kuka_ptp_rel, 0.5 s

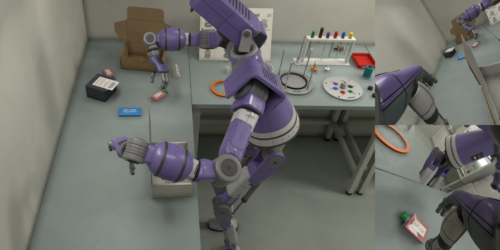R joints 45 55 -22 80 99 -104 -136, 394 -337 891, 22 27 -94, -75 67 2, 64, tips 15 8 124, 21 86 125, 4 86 125, -12 87 122. L joints 56 63 -16 87 103 -81 -51, 489 343 1062, 9 -16 -98, -50 85 -18, 96, tips 15 12 123, 21 -104 125, 4 -106 125, -13 -107 122. Torso joints 479. Base. Camera 336 1347 2137, -4 -74 -67, -100 2 4

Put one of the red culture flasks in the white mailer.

R: PTP_REL {A1 -0.12, A2 0.17, A3 -0.14, A4 0.03, A5 -0.48, A6 -0.24, A7 -0.89}
R: GRIP(64.0)
